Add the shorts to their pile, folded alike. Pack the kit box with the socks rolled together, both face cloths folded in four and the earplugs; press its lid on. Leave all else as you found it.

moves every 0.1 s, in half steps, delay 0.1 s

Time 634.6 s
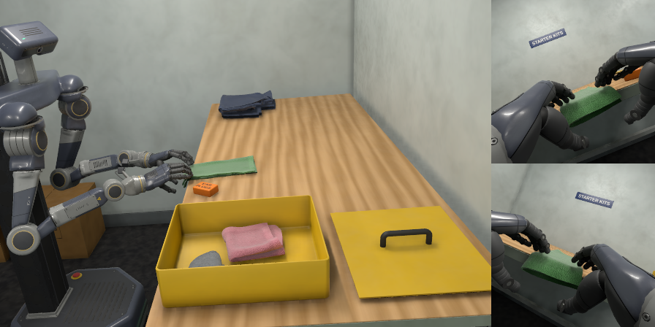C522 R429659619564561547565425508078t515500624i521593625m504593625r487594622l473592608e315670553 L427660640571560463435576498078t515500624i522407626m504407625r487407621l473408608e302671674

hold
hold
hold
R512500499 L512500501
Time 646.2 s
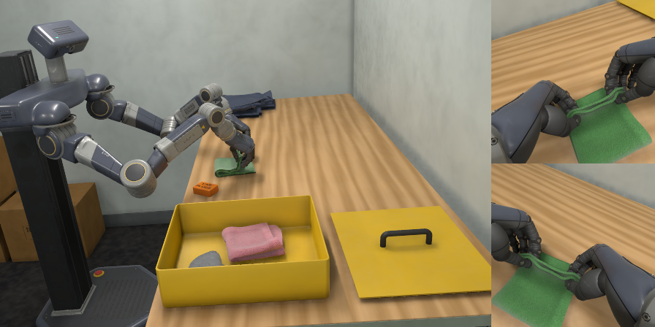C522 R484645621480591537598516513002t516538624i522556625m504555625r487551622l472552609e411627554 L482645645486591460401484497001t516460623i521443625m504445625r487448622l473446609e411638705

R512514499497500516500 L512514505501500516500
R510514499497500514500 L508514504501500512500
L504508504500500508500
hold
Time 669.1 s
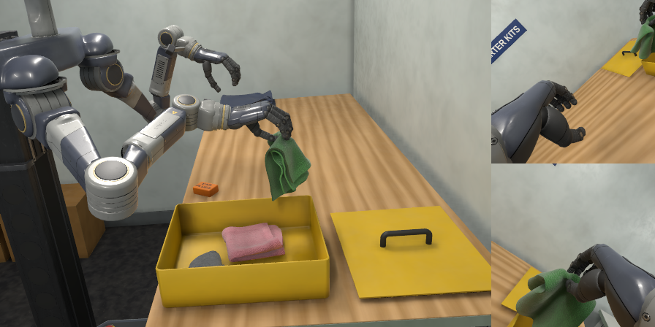C522 R515588512565576502576435503009t514538622i521561625m505563624r487558622l472560610e432582439 L478576613533594491409534525046t515484624i521423626m504422626r487422621l472420609e412606646

R503500450e464498470
R503500448502500498500e462498474
R503500448e463498476
R503502448500502498500e465498478
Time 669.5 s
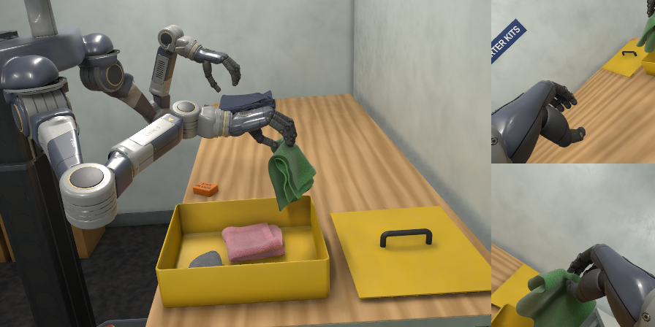C522 R516589501566575502575434502009t514538622i521561625m505563624r487558622l472560610e424582432 L478576613533594491409534525046t515484624i521423626m504422626r487422621l472420609e412605646

R503502450
R503500452
R503502454500502498500
R503504456
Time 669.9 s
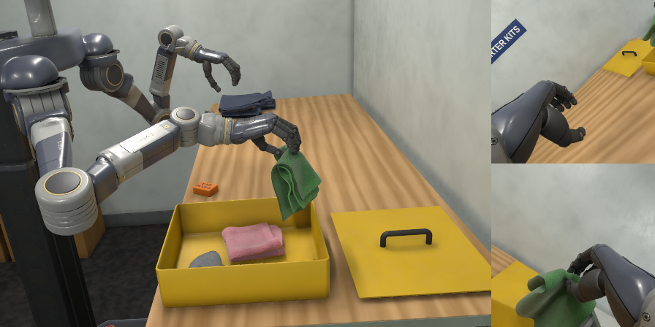C522 R517589490567574501574433501009t514538622i521561625m505563624r487558622l472560610e416581428 L478576613533594491409534525046t515484624i521423626m504422626r487422621l472420609e412606646

R502508458500502498500e473500488
R502508458
R502510460500500498500
R502512462500500496500
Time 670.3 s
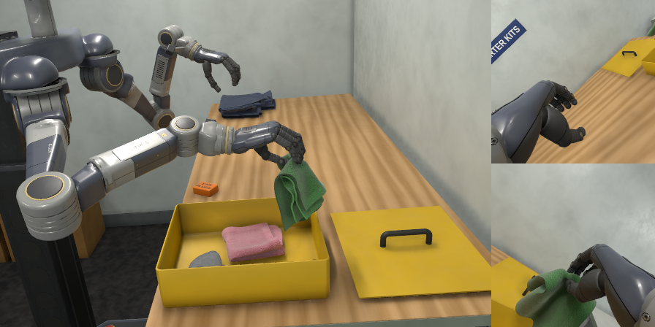C522 R518591480568574500574432501009t514538622i521561625m505563624r487558622l472560610e409581425 L478576613533594491409534525046t515484624i521423626m504422626r487422621l472420609e412606646

R502514464
R502512464500502498500
R502512466
R500512470e484502497
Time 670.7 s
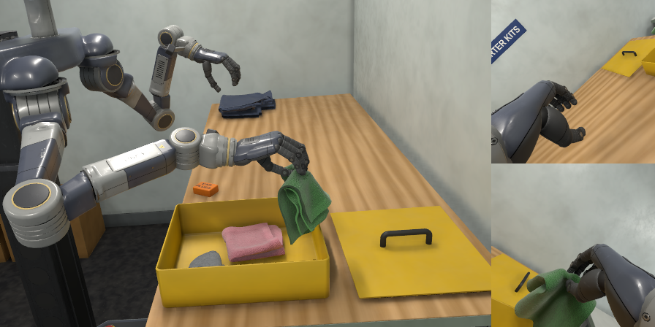C522 R519594472569572500572431500009t514538622i521561625m505563624r487558622l472560610e403584424 L478575613533594491409534525046t515484624i521423626m504422626r487422621l472420609e412606646

R499506482e492500498
R498500494500500498500e498500500
hold
hold
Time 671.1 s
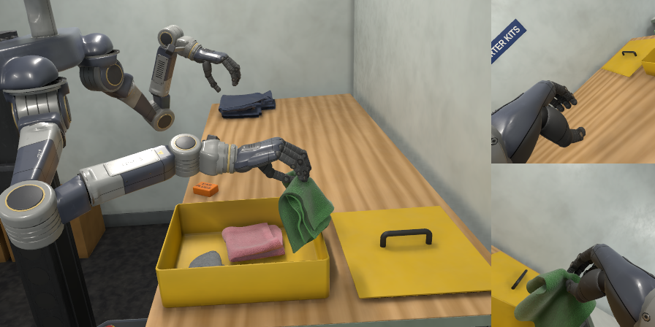C522 R520596469570572500572430500009t514538622i521561625m505563624r487558622l472560610e401584423 L478575613533594491409534525046t515484624i521423626m504422626r487422621l472420609e412606646

hold
hold
R498498502
R498496504
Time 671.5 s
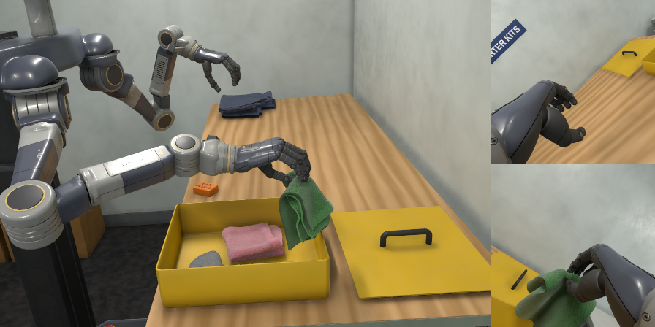C522 R520596469570572500572430500009t514538622i521561625m505563624r487558622l472560610e401584423 L478576613533594491409534525046t515484624i521423626m504422626r487422621l472420609e412606646

hold
hold
hold
hold
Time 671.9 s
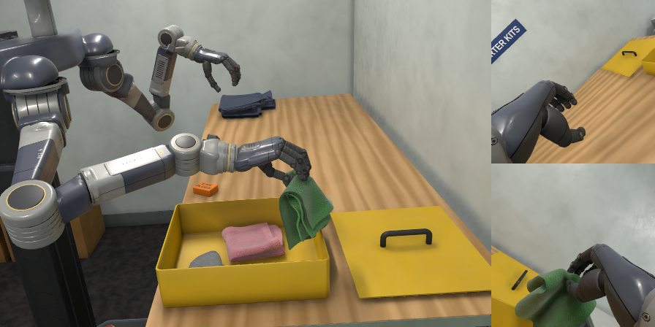C522 R520596469570572500572430500009t514538622i521561625m505563624r487558622l472560610e401584423 L478576613533594491409534525046t515484624i521423626m504422626r487422621l472420609e412606646

hold
hold
hold
hold
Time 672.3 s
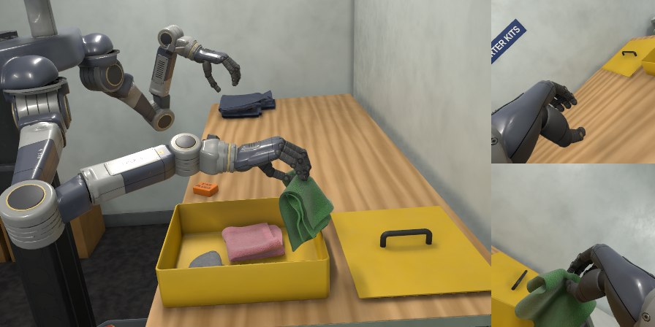C522 R520596469570572500572430500009t514538622i521561625m505563624r487558622l472560610e401584423 L478576613533594491409534525046t515484624i521423626m504422626r487422621l472420609e412606646

hold
hold
hold
hold
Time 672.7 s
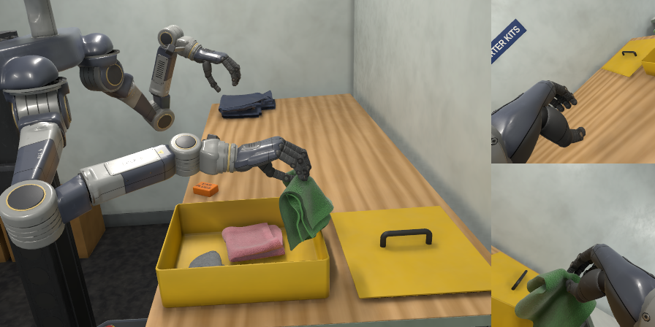C522 R520596469570572500572430500009t514538622i521561625m505563624r487558622l472560610e401584423 L478576613533594491409534525046t515484624i521423626m504422626r487422621l472420609e412606646

hold
hold
hold
hold
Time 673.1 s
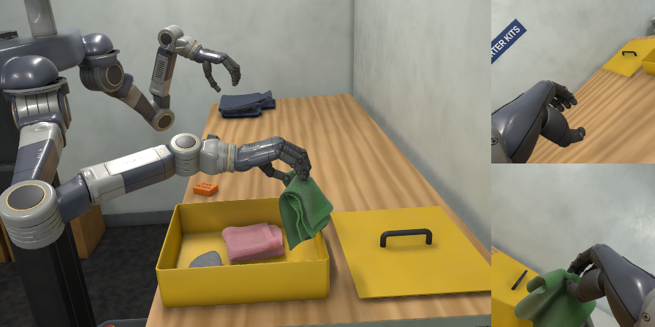C522 R520596469570572500572430500009t514538622i521561625m505563624r487558622l472560610e401584423 L478576613533594491409534525046t515484624i521423626m504422626r487422621l472420609e412606646

hold
hold
hold
hold
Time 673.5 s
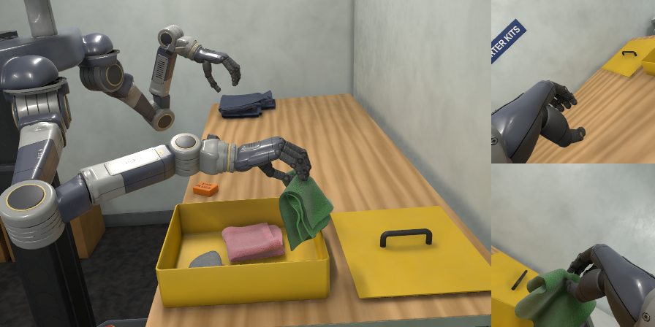C522 R520596469570572500572430500009t514538622i521561625m505563624r487558622l472560610e401584423 L478576613533594491409534525046t515484624i521423626m504422626r487422621l472420609e412606646

hold
hold
hold
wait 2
R506492500
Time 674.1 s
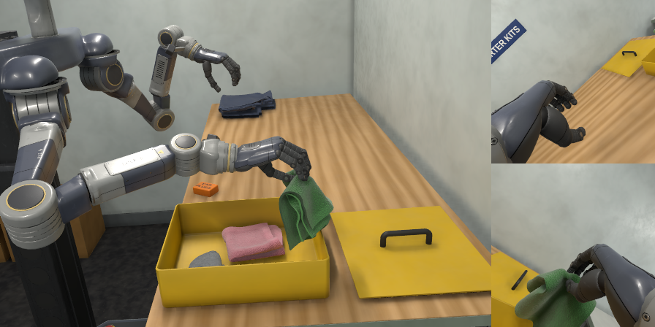C522 R520596469570572500572430500009t514538622i521561625m505563624r487558622l472560610e401584423 L478576613533594491409534525046t515484624i521423626m504422626r487422621l472420609e412606646

R516484499
R522480499
R522480497
R522482499
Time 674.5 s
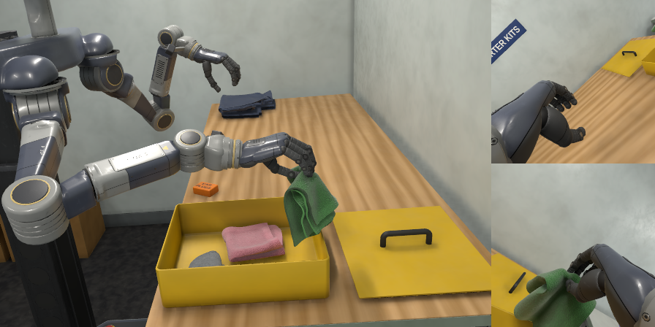C522 R523593469569572500572431500009t514538622i521561625m505563624r487558622l472560610e404582423 L478576613533594491409534525046t515484624i521423626m504422626r487422621l472420609e412606646

R524484499
R526490500
R526494500
R528496498
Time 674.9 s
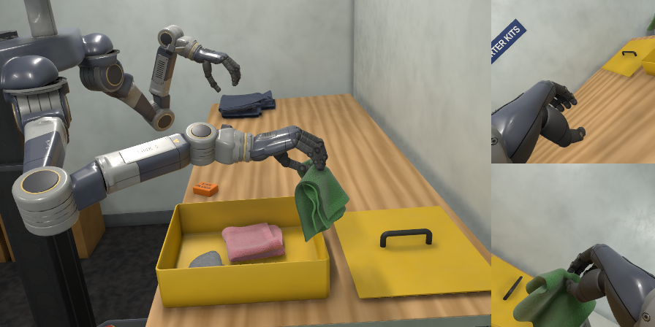C522 R529590469569572500572431500009t514538622i521561625m505563624r487558622l472560610e410578424 L478576613533594491409534525046t515484624i521423626m504422626r487422621l472420609e412606646

R532498498e531490510
R534502498e533492512
R536504500e531498514
R536504500e531500516
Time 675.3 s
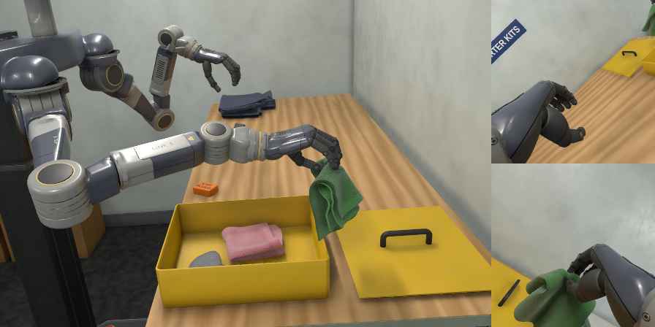C522 R536590469569572500572431500009t514538622i521561625m505563624r487558622l472560610e416576426 L478576613533594491409534525046t515484624i521423626m504422626r487422621l472420609e412606646

R532504500
R524508501
R516512501
R510520501
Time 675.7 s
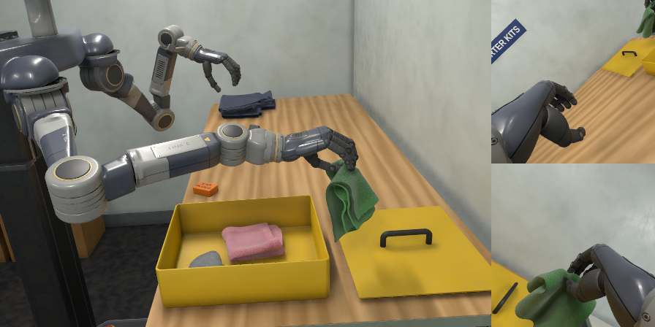C522 R544592469569572500572431500009t514538622i521561625m505563624r487558622l472560610e421577429 L478576613533594491409534525046t515484624i521423626m504422626r487422621l472420609e412606646

R508528500
R506536500
R504540500
R502540500
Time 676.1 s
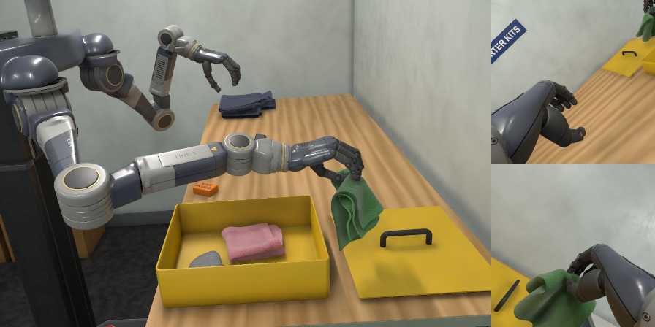C522 R547598469569572500572431500009t514538622i521561625m505563624r487558622l472560610e422582432 L478576613533594491409534525046t515484624i521423626m504422626r487422621l472420609e412606646

R500536500
R492530498
R482524501e486522505
R472520502e478520499
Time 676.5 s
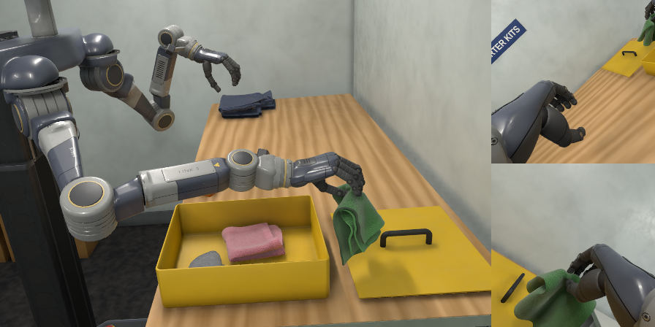C522 R547607469569572500572431500009t514538622i521561625m505563624r487558622l472560610e421590435 L478576613533594491409534525046t515484624i521423626m504422626r487422621l472420609e412606646

R464520500e472524498
R460520500
R460518500
R462518500
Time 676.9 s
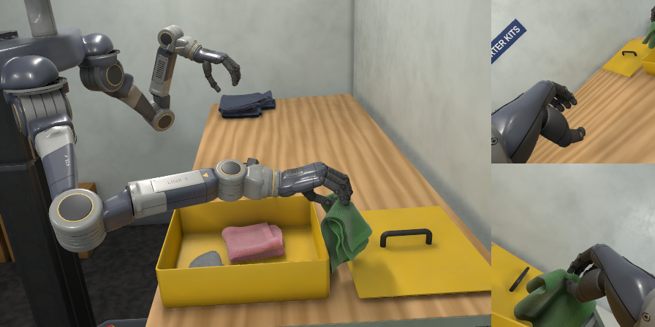C522 R540612469570572500572430500009t514538622i521561625m505563624r487558622l472560610e414595434 L478576613533594491409534525046t515484624i521423626m504422626r487422621l472420609e412606646

R464518500
R466516500
R466514500
R466514502
